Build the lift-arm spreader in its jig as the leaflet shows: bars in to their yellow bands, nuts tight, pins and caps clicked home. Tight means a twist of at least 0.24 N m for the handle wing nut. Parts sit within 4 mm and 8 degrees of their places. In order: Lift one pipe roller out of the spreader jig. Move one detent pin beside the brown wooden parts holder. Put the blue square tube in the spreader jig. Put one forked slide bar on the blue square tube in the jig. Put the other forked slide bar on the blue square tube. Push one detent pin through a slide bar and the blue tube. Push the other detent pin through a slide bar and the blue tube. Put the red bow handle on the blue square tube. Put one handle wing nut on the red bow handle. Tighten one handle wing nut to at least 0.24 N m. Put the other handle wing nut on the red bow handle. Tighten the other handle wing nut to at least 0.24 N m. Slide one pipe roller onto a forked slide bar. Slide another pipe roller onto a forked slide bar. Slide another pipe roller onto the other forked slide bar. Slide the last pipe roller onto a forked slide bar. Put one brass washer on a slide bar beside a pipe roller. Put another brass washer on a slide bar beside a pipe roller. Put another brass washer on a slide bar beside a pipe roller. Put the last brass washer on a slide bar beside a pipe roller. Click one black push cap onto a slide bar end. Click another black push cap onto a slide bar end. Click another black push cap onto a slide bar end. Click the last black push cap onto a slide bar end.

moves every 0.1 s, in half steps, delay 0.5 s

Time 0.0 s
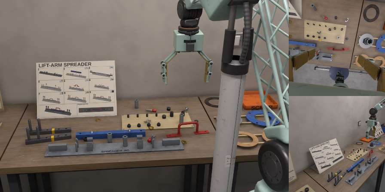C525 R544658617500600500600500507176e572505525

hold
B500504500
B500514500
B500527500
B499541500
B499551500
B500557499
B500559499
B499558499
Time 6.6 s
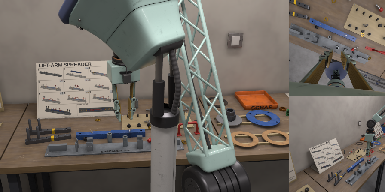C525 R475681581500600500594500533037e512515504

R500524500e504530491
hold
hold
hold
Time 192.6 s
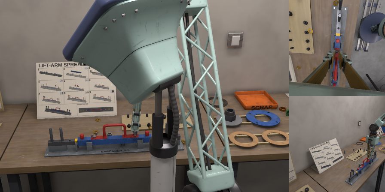C525 R486694582488599499509500400016e522528502

R500500500511418501500
R501500498511418501500
R500502500509418500500
R500500500509418500500
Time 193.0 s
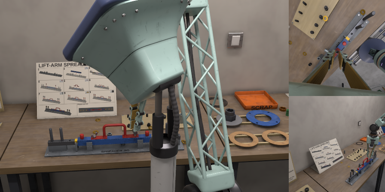C525 R486694582488599499563507423016e523527502

R499500502509416495500
R498498499509414491500
R498500499509416491500
R498502499507418495500
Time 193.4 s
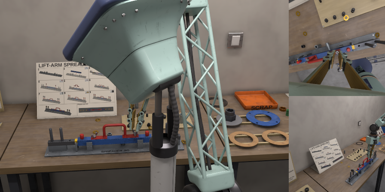C525 R486694582488599500596511474016e523527502

R500510500504442497500
R500524500500476500500
R500524500500496500500
hold
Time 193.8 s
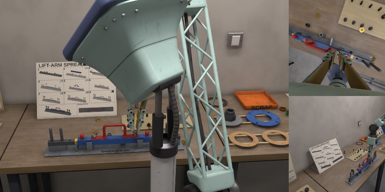C525 R486693582492600500593507536016e522528502

R500500500
hold
hold
hold
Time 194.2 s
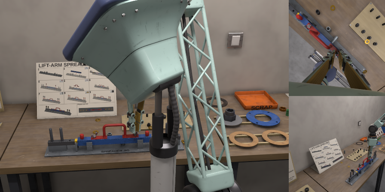C525 R486697582494600499576505565016e520529503

R498500499500524496492
R498500499501546489500
R497500501499562488500
R497500501498574495500
R500500500500582500500
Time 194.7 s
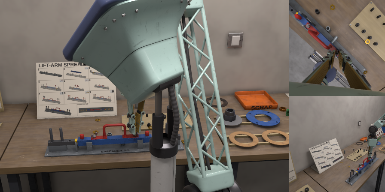C525 R486697582494600500576505565016e520529504

R501500498500584500500
R500500500500584500500
R500500500500584500500
R500500500500584500500
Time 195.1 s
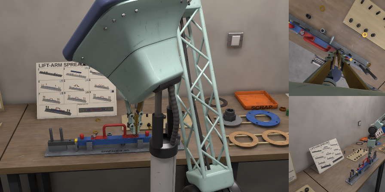C525 R486697582499600500591500541006e517529504

R500500500500584500500
R500500500500584500500
R500500500500584500500
R500500500500582500500
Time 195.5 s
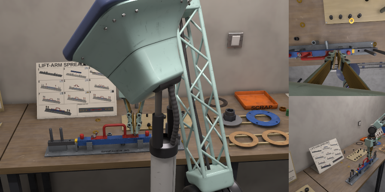C525 R486697582500600500598500481006e517529504

R500500500500582500500
R500500500500584500500
R500500500500584500500
R500500500502584501500
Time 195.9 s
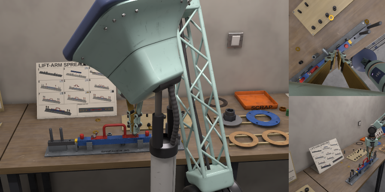C525 R486697582500600500569500427006e517529504

R500500500502584501500
R500500500500584500500
R500500500500582500500
R500500500500582500500
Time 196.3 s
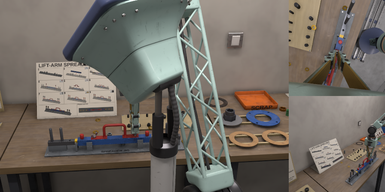C525 R486697582501600500515500401006e517530504

R500500500500568500500
R500500500500536500500
hold
hold
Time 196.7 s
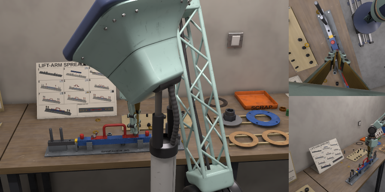C525 R486697582501600500454500411006e517529504

R500486500500500500526
R500474500499496502500
R500478500500472504500
R502494501501446507500
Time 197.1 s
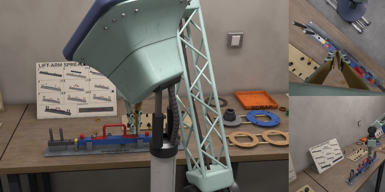C525 R486697582501600500419500441006e517530504

R502500501500434509500
R502498501502432510500
R502500501503432508500
R503500499505432509500
